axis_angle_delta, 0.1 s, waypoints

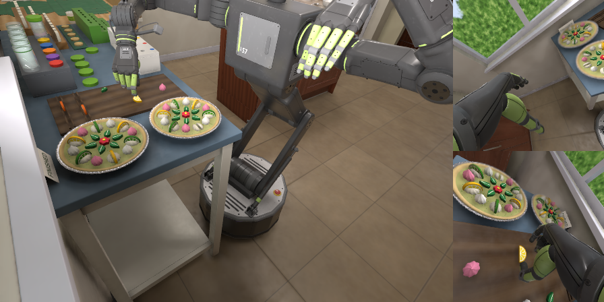R 453 -206 908, -1 -1 -100, 61 79 -1, 33, tips 16 14 113, 16 80 115, 7 44 73, -10 40 65, -21 39 58. L 297 307 1146, 0 0 -100, -100 0 0, 96, tips 15 12 123, 21 -106 124, 4 -106 125, -13 -107 122, -28 -104 102. Base. Camera 809 503 1339, -57 -47 -68, -69 72 8

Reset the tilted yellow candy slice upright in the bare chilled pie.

right position: -0.2 -0.1 -0.5; rotation: 0.00 0.00 1.00 18.5; gripper: 3.1; thumb: 0.0 0.0 -0.5; index: 0.0 0.0 -0.6; middle: 0.0 0.0 0.1; ring: 0.0 0.0 0.1; little: 0.0 0.0 0.1
left position: 0.1 0.0 0.0
base: 0.0 0.0 0.0
